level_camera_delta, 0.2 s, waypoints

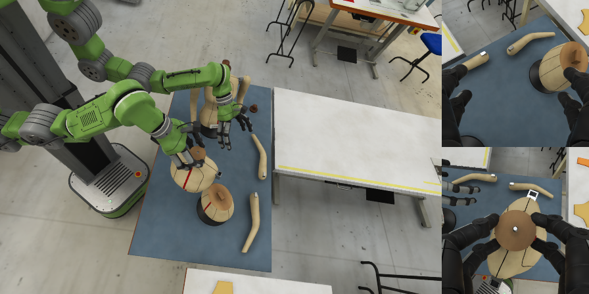R 13 577 281, 57 82 -2, 1 -4 -100, 35, tips 19 -25 145, 18 26 145, -18 27 145, -18 -28 145. L 173 722 441, 42 76 -50, -68 -10 -72, 118, tips 18 67 147, 18 -67 147, -18 -67 146, -18 67 147. Base. Camera 1049, 13 87 47, 99 -15 0

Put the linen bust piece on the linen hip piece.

R523494490500517497486t499531486i500455475m500454475r500547474 L499500500500500500501t500501500i500500500m500500500r500500500 B500500500
